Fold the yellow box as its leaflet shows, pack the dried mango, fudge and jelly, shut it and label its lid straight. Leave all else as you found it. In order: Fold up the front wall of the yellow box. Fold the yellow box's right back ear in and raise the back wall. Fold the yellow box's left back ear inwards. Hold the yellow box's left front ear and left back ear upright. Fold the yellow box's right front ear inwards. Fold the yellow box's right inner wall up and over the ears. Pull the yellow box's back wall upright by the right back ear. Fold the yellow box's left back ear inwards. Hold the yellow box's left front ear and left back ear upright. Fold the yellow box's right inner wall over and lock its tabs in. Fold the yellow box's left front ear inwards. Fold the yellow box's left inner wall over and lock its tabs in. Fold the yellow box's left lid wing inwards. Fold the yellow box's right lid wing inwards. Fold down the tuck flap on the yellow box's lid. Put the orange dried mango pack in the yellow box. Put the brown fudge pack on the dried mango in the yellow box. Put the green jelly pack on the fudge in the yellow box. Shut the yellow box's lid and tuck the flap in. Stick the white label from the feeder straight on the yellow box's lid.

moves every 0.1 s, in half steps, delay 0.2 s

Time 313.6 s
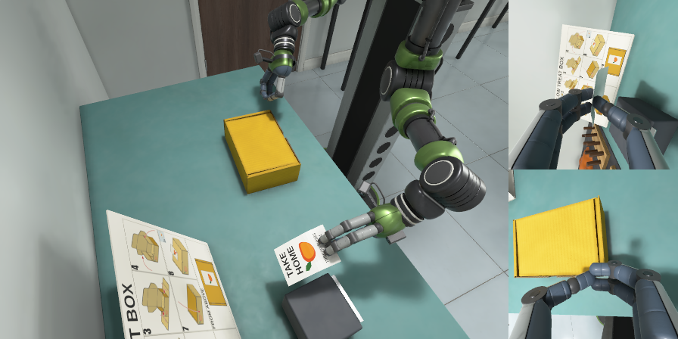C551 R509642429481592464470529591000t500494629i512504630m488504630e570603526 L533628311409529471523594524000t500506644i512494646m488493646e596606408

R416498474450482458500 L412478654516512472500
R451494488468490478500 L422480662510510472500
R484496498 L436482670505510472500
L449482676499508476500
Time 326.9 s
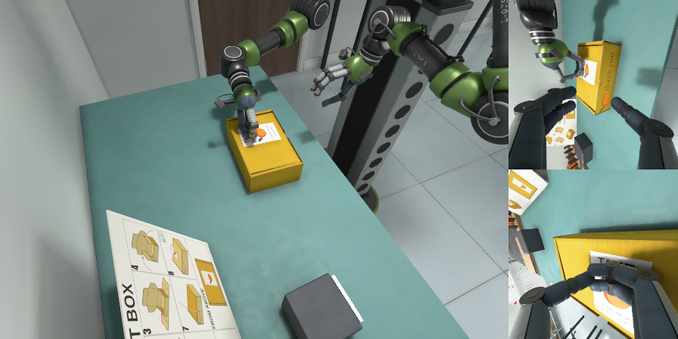C551 R500651399519577439475564573000t500493628i512502628m488502629e547606504 L550629420423559474556581519050t500534646i512468647m488467647e622586355

hold
L499500502
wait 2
R509484504t500502500
R522464509
R556464521498498499500m500501501
R585480531
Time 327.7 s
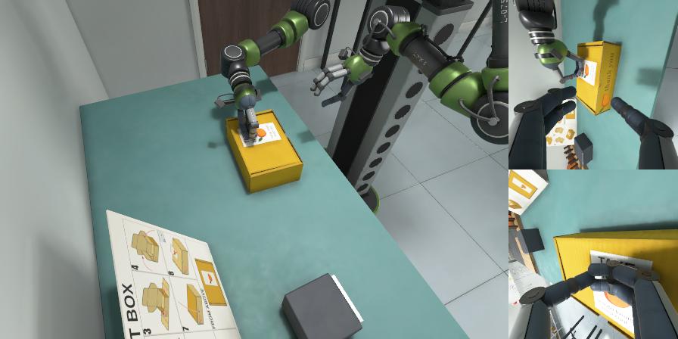C551 R501649399519577439475564573000t500494629i512504629m488504630e548606505 L550629420423559474556581519050t500534646i512468647m488467647e622586355

R585508531
R560524523498498499500
R526532511
R505534504t500502499
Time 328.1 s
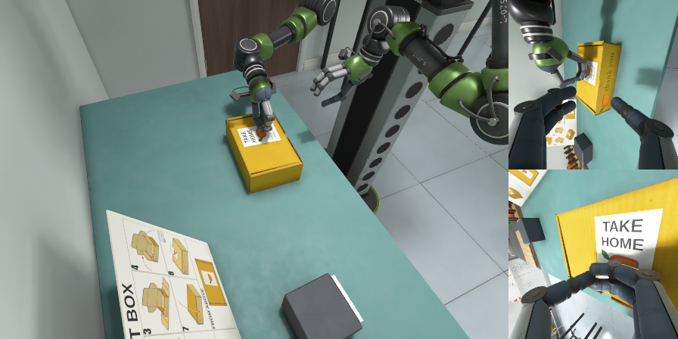C551 R514649403519577439474564572000t500494629i512504630m488504630e556606513 L550629421423559474556581519050t500534646i512468647m488467647e622586355

R497524501
Rm500499499
hold
Rm500501501
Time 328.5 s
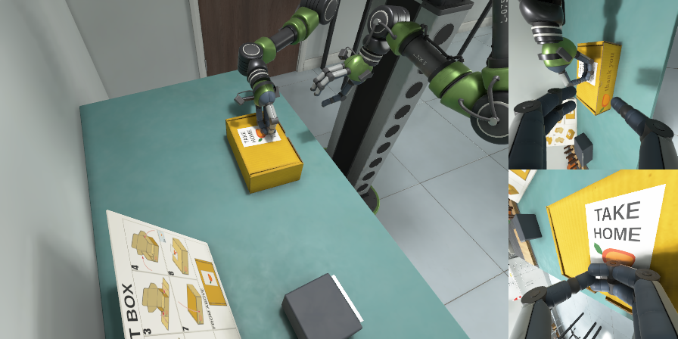C551 R514651403520576439474564572000t500494629i512502628m488502629e556606513 L550629421423559474556581519050t500534646i512468647m488468647e622586355

R500510500
Rt500501499
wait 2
R500476500i500503502m500502501
R497444507t500499500i500504502m500503501
R486428544t500490501i500512502m500512501
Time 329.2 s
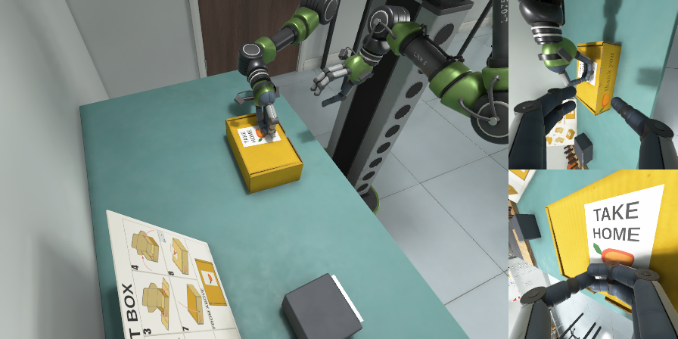C551 R514651404519577439474564572000t500494629i512502629m488502629e556606513 L550629421423559474556581519050t500534646i512468647m488467647e622586355

R473430586t500481501i500521501m500518500 L499500502
R465442622t500476502i500527502m500523502
R461448635t500480501i500520501m500520502
R463452630t500488501i500512501m500515502
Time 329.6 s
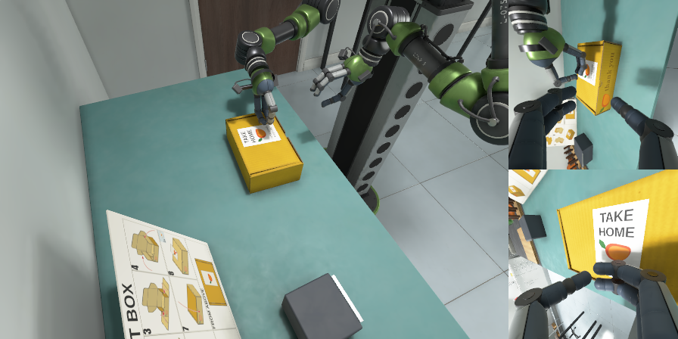C551 R510640414520576439474564572024t500478630i512521631m488518630e561606516 L550629420423559474556581519050t500534646i512468647m488467647e622586356

R466458614
R479472578m500504500
hold
hold
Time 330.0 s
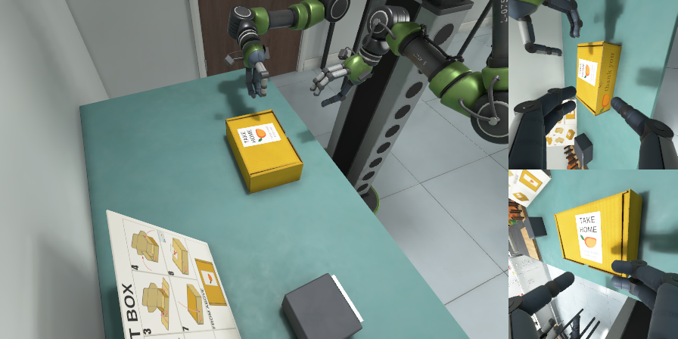C551 R505634431520576438474565572049t500466631i512532632m488532632e568605515 L550629421423559474556581519050t500534646i512468647m488467647e623586356

hold
R499500502
hold
hold
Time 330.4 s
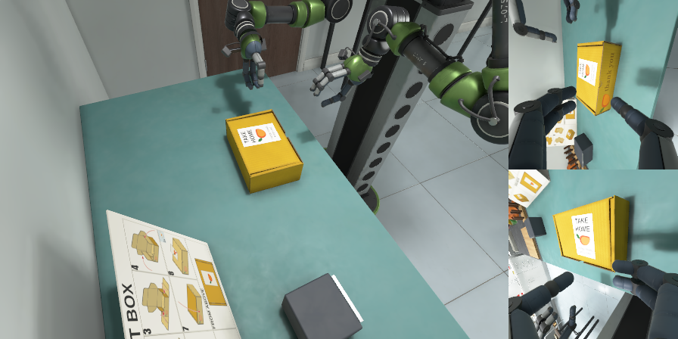C551 R504632434520576439474565572049t500466631i512532632m488533632e568605515 L550629421423559474556581519050t500534646i512468647m488467647e623586356

hold
R499500502
hold
hold
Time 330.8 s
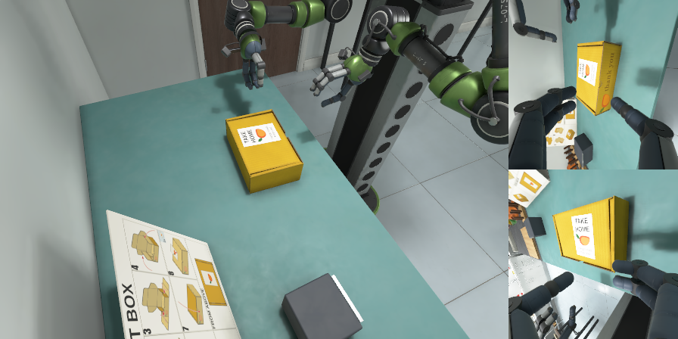C551 R504633434520576439474564572049t500466631i512532632m488533632e568605515 L550629421423559474556581519050t500534646i512468647m488467647e623586356

hold
hold
hold
hold
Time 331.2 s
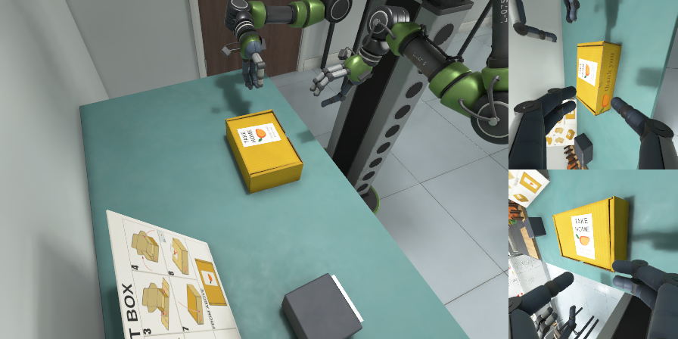C551 R504633434520576439474564572049t500466631i512532632m488533632e568605515 L550629421423559474556581519050t500534646i512468647m488467647e623586356

done
